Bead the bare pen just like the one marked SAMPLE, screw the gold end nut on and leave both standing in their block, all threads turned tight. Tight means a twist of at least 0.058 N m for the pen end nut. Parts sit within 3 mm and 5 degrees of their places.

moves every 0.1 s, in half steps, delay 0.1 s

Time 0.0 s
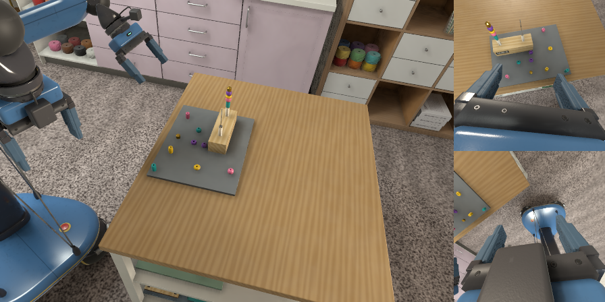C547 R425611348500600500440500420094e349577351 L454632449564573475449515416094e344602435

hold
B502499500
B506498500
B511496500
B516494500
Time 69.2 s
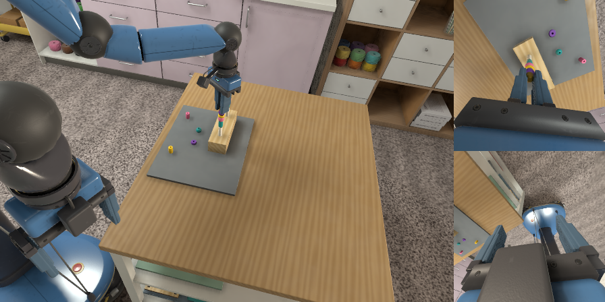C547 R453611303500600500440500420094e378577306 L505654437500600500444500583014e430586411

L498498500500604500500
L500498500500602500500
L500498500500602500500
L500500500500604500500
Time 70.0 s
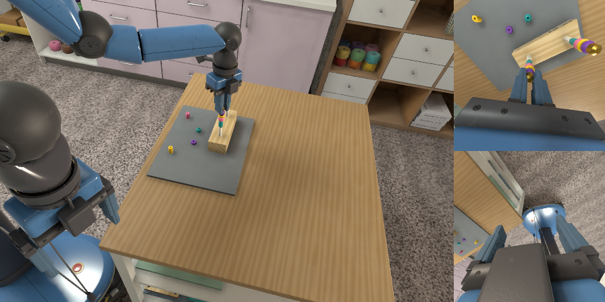C547 R453611303500600500440500420094e378577306 L505654436500600500583500556014e430586411

L500500500500604500500
L500500500500604500500
L500500500500604500500
L498498500500604500500
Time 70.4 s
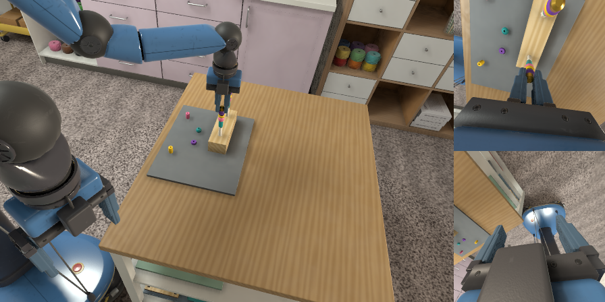C547 R453611303500600500440500420094e378577306 L505654437500600500598500480015e430585411

L498498500500600500500
L500498500500584500500
L500498500500564500515
L498498500500542500500
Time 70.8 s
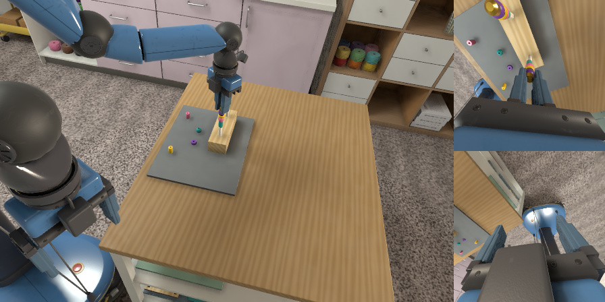C547 R453611303500600500440500420094e378577306 L505654436500600500560500420015e430585411

L498500500500524500500
L500500500500512500500
hold
L500498500
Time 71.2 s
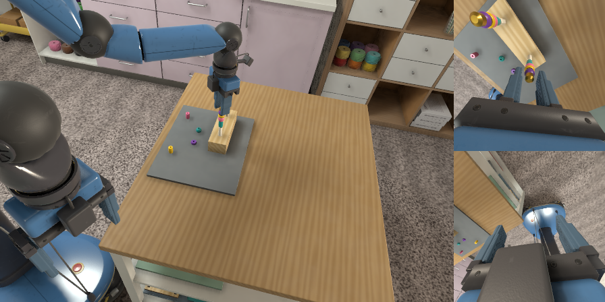C547 R453611303500600500440500420094e378577306 L505654436500600500550500413030e430585411

hold
hold
hold
L498484500502500496504
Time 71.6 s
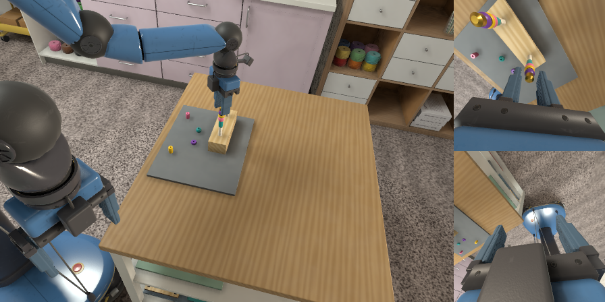C547 R453611303500600500440500420094e378577306 L505654436500600500550500413030e430585411

L498470500503500490530
L492462497506500481500
L483458494508500475500
L477464492509500469500
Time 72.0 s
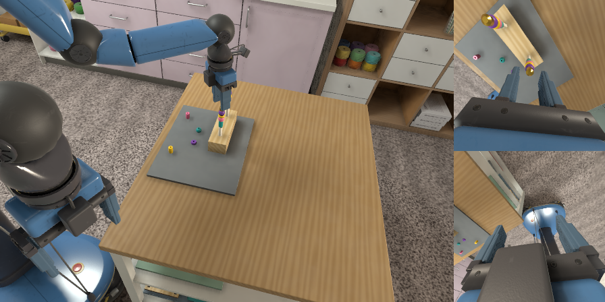C547 R453611303500600500440500420094e378577306 L504647436510599504550498413043e424590409

L473474490511500467500
L471478491511500467500
L471478491511500467500
L471480491511500467500
